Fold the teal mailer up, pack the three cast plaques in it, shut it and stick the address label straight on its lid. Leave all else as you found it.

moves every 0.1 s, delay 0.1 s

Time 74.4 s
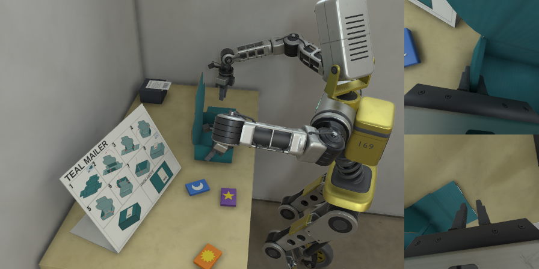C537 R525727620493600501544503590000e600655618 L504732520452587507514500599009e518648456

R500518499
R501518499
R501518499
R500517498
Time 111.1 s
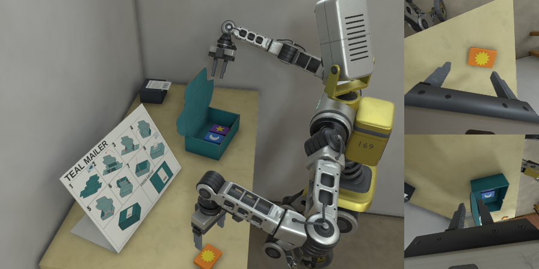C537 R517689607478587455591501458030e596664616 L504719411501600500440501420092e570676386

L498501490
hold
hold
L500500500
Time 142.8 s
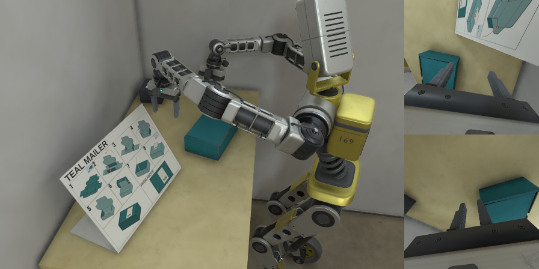C537 R502708595474591467583504444026e587659626 L466686531500600500409500542079e509636474

R469493466476514512500e499510500
R466488468474516513500e498513500
R465485472472518512500e499515501
R465481477470520511500e500514500
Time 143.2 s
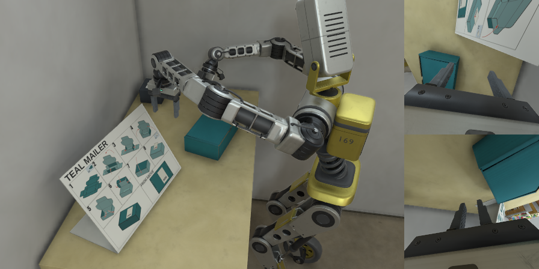C537 R489703583451570448569493428026e586664626 L466686531500600500409500542079e509636474

R465478485469522510500e498514499
R465477494468524509500e499514499
R467477504468526508500e499515499
R470481514468526506500e500514499
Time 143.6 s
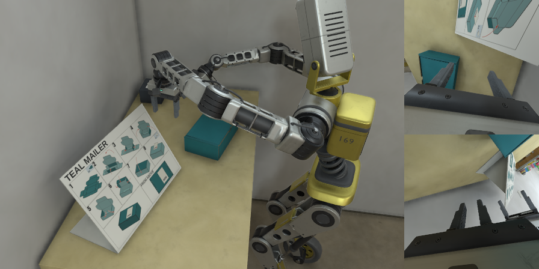C537 R472693581421531447539459418026e586670625 L466686531500600500409500542079e509636474

R473484523468527505500
R477491531469528503500
R482497536470528502500
R487503540472528502500
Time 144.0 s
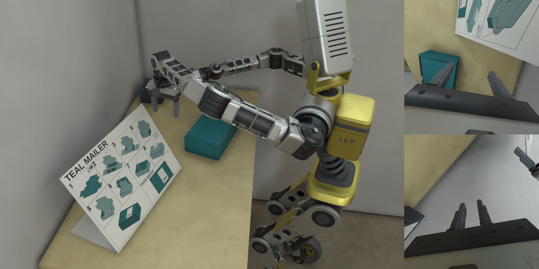C537 R463689592405510471513428432026e586676625 L466686531500600500409500542079e509636474

R492510542474528501500
R498515543476526499500
R503519541479525499500
R506522538481524498500
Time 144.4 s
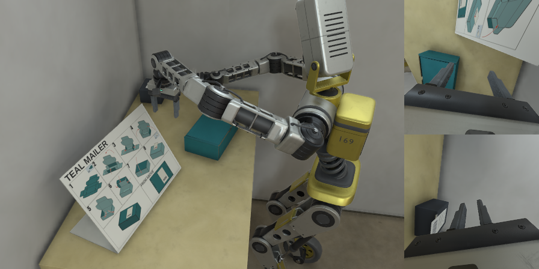C537 R463697613401507513489407466026e586681624 L466686531500600500409500542079e509636474

R508523532483521498500
R510521528486518498500
R511520523489516498500
R510516518491513498500
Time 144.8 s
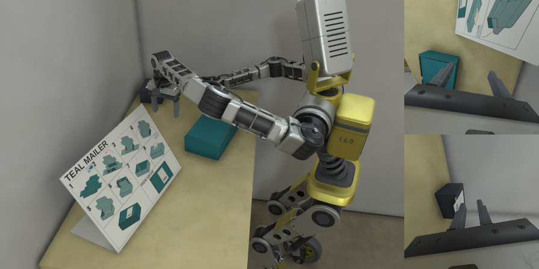C537 R467706624408515536481402490026e587685623 L466686531500600500409500542079e509636474

R509514513493510498500e500502499
R506509509496507499500
R503505504498504500500
R501502501
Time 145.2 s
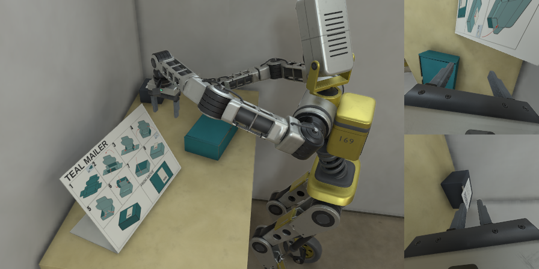C537 R470710628412518543479402498026e587687622 L466686531500600500409500542079e509636474

hold
hold
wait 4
R496508504498499506500
R492516506497499511500
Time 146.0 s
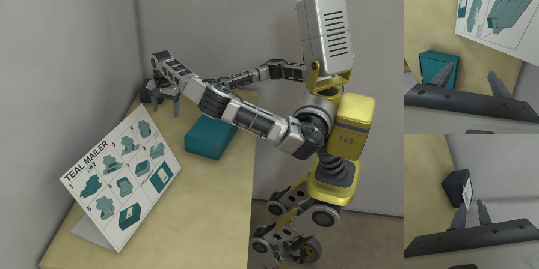C537 R468712629410513542485401499026e587688622 L466686531500600500409500542079e509636474

R489518506498499512500
R488513506499500511500
R487509507500500508500
R485505507500500504500
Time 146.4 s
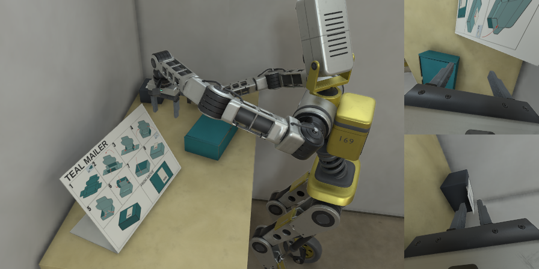C537 R464717631409502542498400500026e583697614 L466686531500600500409500542079e509636474

R484502507
R485500506
R491500504
hold
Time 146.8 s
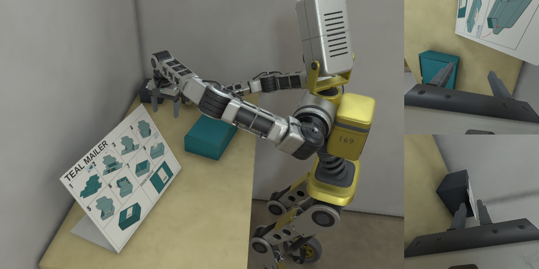C537 R458717634409501542499400500026e577697609 L466686531500600500409500542079e509636474

R500499500
hold
R500500500500500500474
hold
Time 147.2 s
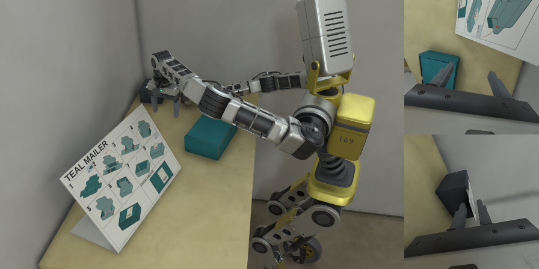C537 R458717634409501542499400500014e577697609 L466686531500600500409500542079e509636474

R500500500
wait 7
R500499500
R499494500500500498500
R499488500499500495500
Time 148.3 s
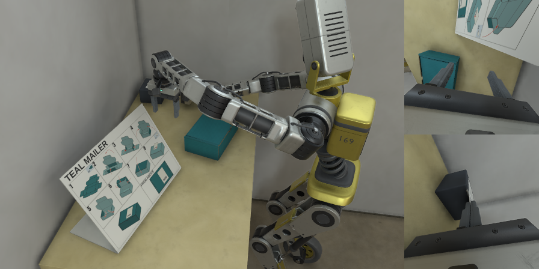C537 R458717634409501542499400500000e577696609 L466686531500600500409500542079e509636474

R498485500499500494500
R498484500500499496500
R499483500
R500481500e500485509
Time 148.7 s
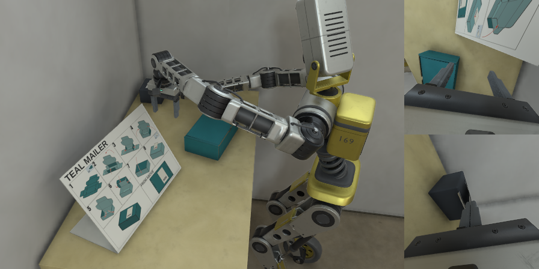C537 R457709634409508541492400501000e578691613 L466686531500600500409500542079e509636474

R505481492500502500500e504487510
R512481481500504501500
R521484471500505501500
R526484464500506500500
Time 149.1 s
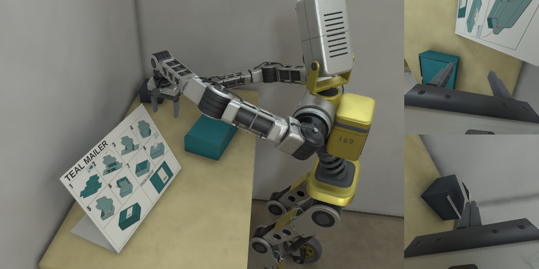C537 R462701626411507546493400501000e581688617 L466686531500600500409500542079e509636474

R528485461500507500500
R526486464500507500500
R516491478
R505497492
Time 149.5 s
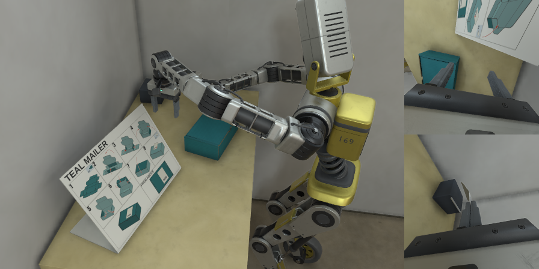C537 R472696612415507553492400502000e582689618 L466686531500600500409500542079e509636474

R500500500
hold
hold
hold
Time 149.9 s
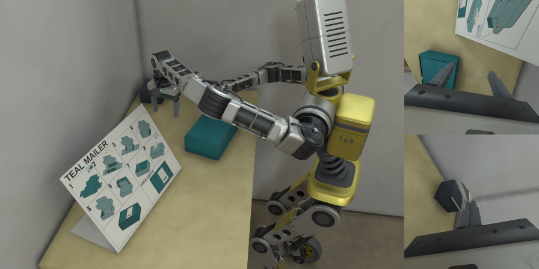C537 R472696612415507553493400502000e582689618 L466686531500600500409500542079e509636474

B495500500
B483500500
B469500500
B463500500
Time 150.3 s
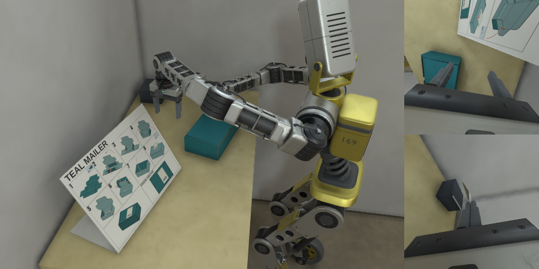C537 R478696609415507553492400502000e588689615 L472686528500600500409500542079e515636471

B468500500
B483500500
hold
hold
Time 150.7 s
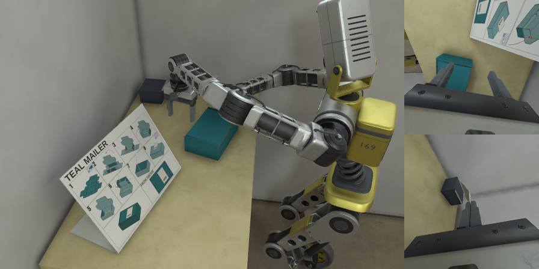C537 R487695605415507553493400502000e596689611 L480686524500600500409500542079e523636466

hold
hold
hold
hold
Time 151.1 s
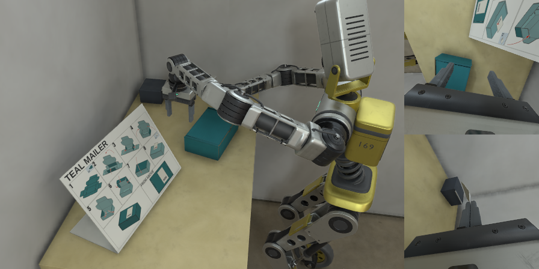C537 R486696605415507553493400502000e596689611 L480686524500600500409500542079e523636467

R512503483500501499500
R523505465500503499500 L502502502
R527506457499503499500 L513511511501500503500
R527506458499503499500 L525521522502500505500
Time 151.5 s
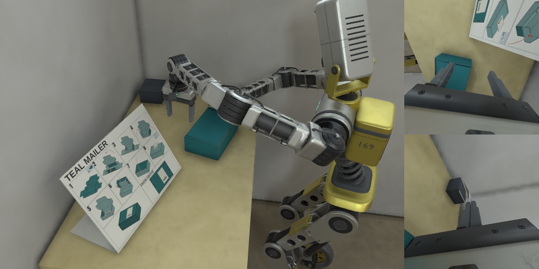C537 R494697593417509555491400503000e595692609 L482688526498600501409498542079e523636466

R528506459499503499500e491510486 L531525526503500506500
R528506459500504499500e489509484 L531525527503500506500
R528506458500504499500e488511480 L531525527503500506500
R527506458499503498500e487512477 L529523525503500506500
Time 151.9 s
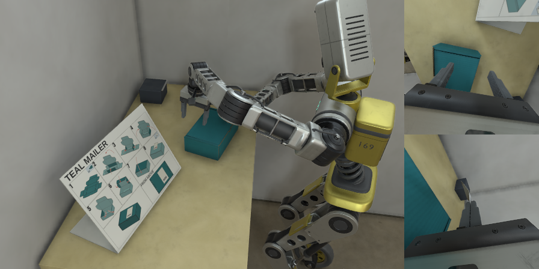C537 R508700572420511560490401504000e591697602 L497700539488599505410487542079e523635467

R527506459499503498500e487512474 L519514515
R527506459500503499500e488514470 L506505505
R526506459500503499500e493523465
R524506464499503499500e499529463
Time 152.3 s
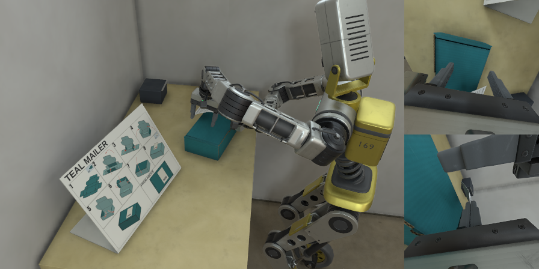C537 R519703554423513563488401505000e586704589 L500703542486599506410485542079e524635469

R516503478e503522474
R506501491500501500500e504512487
hold
L500500500
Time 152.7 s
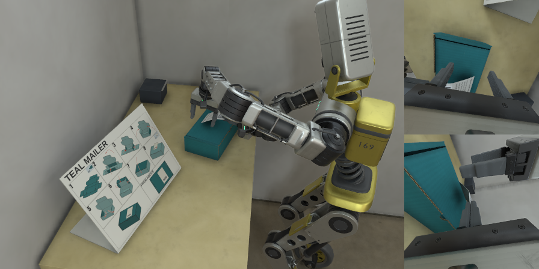C537 R522703550424514564487401506000e588711582 L500703542486599506410485542079e524635469

R500500500
hold
hold
R501505500 L497501516500500500460
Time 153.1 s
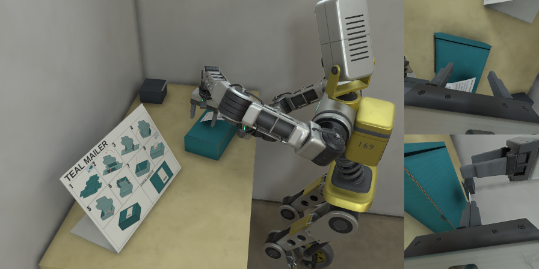C537 R522703550424513564487401506000e588711582 L500703542486599506410485542079e524635469

R501510500e507509497 L494502532500500500460
R501512501500500499500e509512495 L494505537500500500466
R501511500499500498500e508511495 L495506534
R501510499499500497500e507510495 L499511528
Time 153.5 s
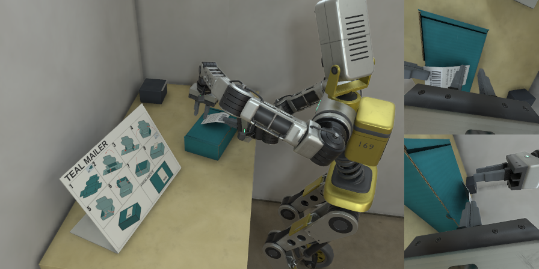C537 R523709550425516564485401507000e591715580 L498705558486599506410485542030e526640484

R500509500499500497500e507509495 L503516523
R500509500499500497500e507508495 L505520518
R500508500498500497500e506507496 L505520514
R500505500e504504497 L504516508
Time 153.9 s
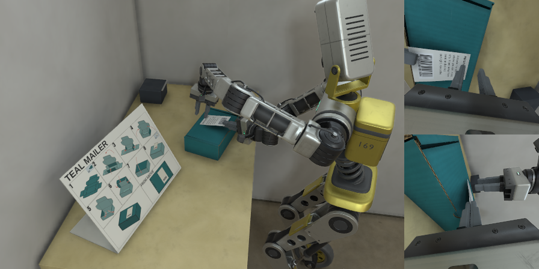C537 R523712550425520564481402509000e594719578 L500712565486599506410485542030e529647493

L502511503
L500508500
L500508500
R500500500 L500507500
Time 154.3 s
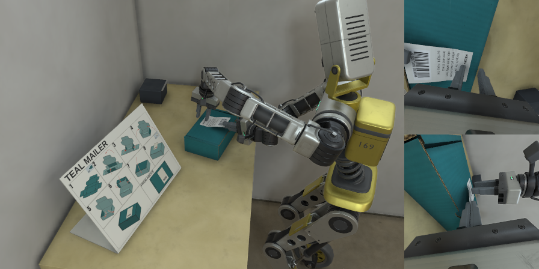C537 R523712550425520563481402509000e594719578 L500716566486599507410485542030e529648494

hold
hold
R500498500500500500516
R499497500e502504496
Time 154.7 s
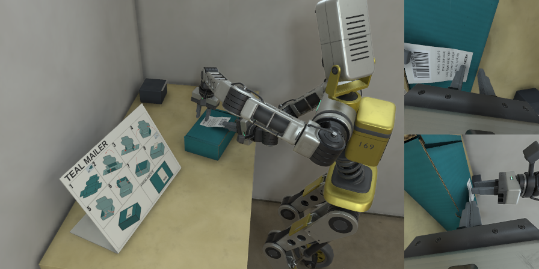C537 R523712550425520563481402509015e594719578 L500716566486599507410485542030e529648494

R499496500e504506494
R499497500e503505495
R500498500e502502497
R500499500
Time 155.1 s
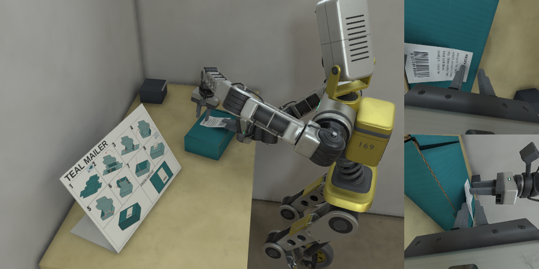C537 R522711550425520563481402509016e596721576 L500716566486599507410485542030e529648494

hold
hold
hold
hold
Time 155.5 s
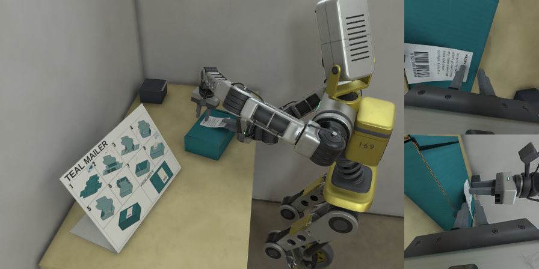C537 R523711550425520563481402509016e596721576 L500716566486599507410485542030e529648494

R499501501
R498501501
hold
hold
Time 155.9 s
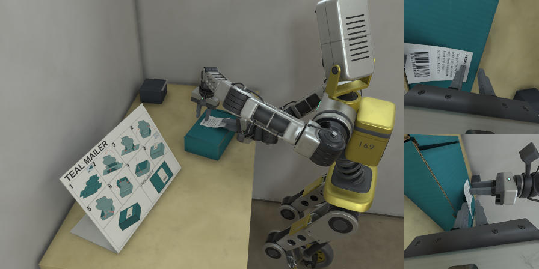C537 R522711550425520563481402509016e596721576 L500716566486599507410485542030e529648494

hold
R506500495e504506493
R512500490e509512486
R515499489e512514484
R515498492500500499500e513512485
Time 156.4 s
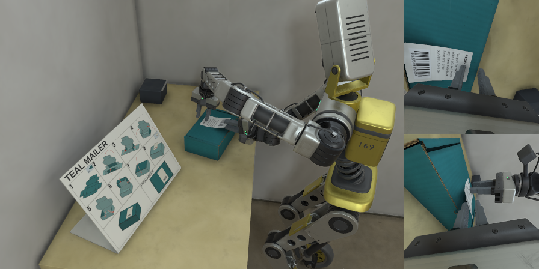C537 R527710547425520563481402509016e599725572 L500716566486599507410485542030e529648494

R515496499499500497500e514511489
R516494507498500496500e515511492 L499505500
R517493513497501494500e516510494 L499497500
R516493514497501494500e514508495 L502490498
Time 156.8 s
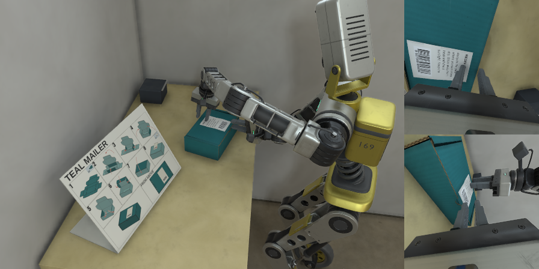C537 R533708548426525563476404511016e606730568 L500716566487599506410485542030e529648494

R510495508499500497500e508505497 L517489492
R504498503500500499500 L531495486
L523504489
L508509496
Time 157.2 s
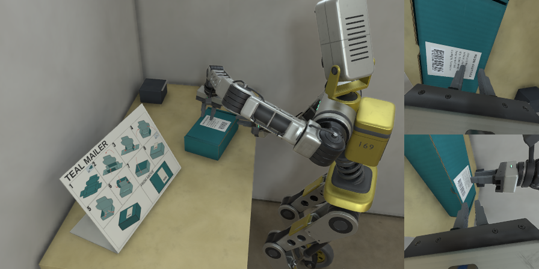C537 R537706551428530562472405513016e608731567 L509713562486599507411484542030e527642488

L501512500
L500511500
L500507500
R500501500 L500505500
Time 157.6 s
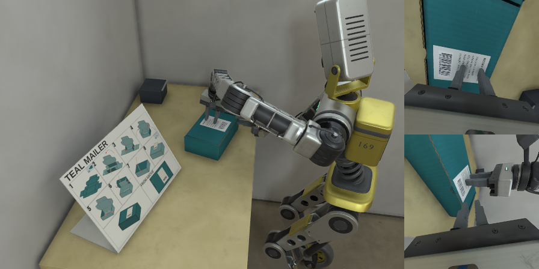C537 R537706551428530562472405513016e607731567 L509716561486599507410484542030e527644489

L500498500
L503490499
L517489492
L530495486e502480487
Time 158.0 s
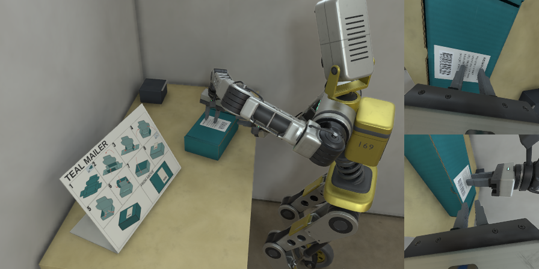C537 R537707551428530562472405513016e608731567 L513713560486599507410485542030e527641487

L523503489e501488493
L508509496
L500512500
L500512500
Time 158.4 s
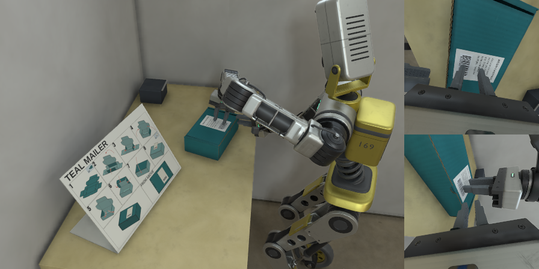C537 R537707551428530562472405513016e608731567 L518716557486599507410485542030e527639485

hold
L500504500
L500494499
L498481497
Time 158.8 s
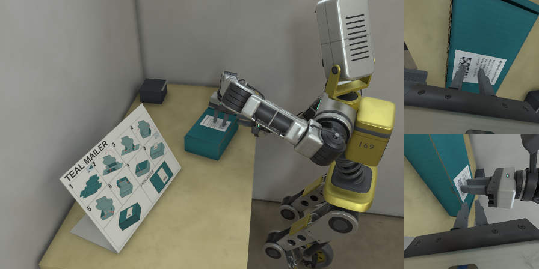C537 R537707551428530562472405513016e608731567 L518716557486599507410485542030e527639485

L491471487
L483469475
L479469468
L479471467
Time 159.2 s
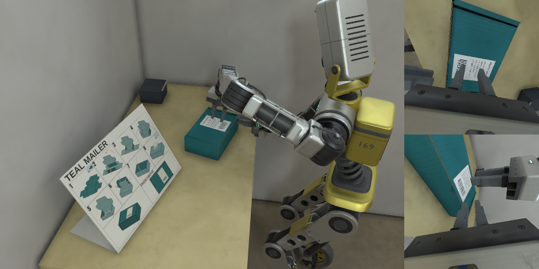C537 R537707551428530562472405513016e608731567 L512702548486599507410485542030e526633474

L487482479
hold
hold
hold
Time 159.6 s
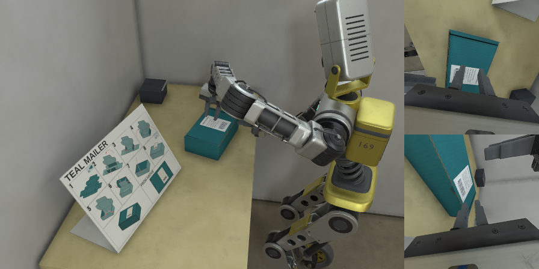C537 R537707551428530562472405513016e608731567 L509698542486599507410485542030e525631468

hold
hold
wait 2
R500500499
hold
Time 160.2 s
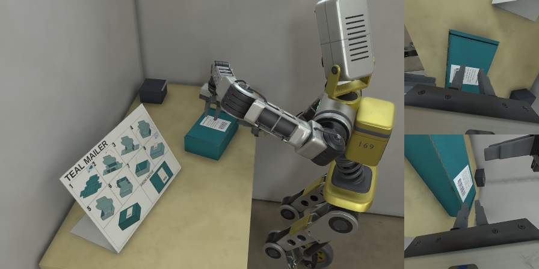C537 R537707551428530562472405513016e608731567 L509698542486599507410485542030e525631468

hold
hold
hold
hold
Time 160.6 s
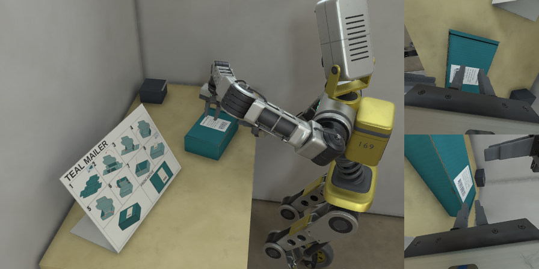C537 R537707551428530562472405513016e608731567 L509698542486599507410485542030e525631468

hold
hold
hold
hold
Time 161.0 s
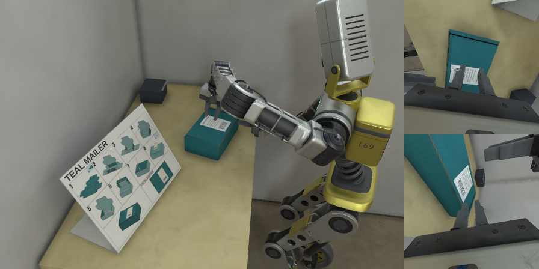C537 R537707551428530562472405513016e608731567 L509698542486599507410485542030e525631468

done
